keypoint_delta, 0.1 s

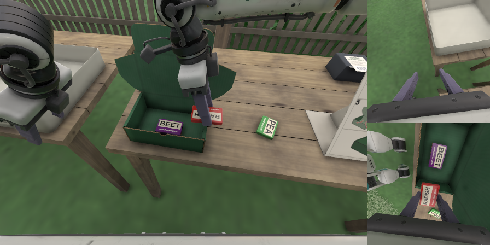R 64 328 286, 28 96 -4, 14 1 99, 54. L -335 315 230, -51 85 10, 18 0 98, 71. Base. Head 0 53. Camera 1261, 0 79 61, 100 0 0

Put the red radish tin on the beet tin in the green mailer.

R453502512499500511498499491 L500500500500500500500500500 B500500500 E499500
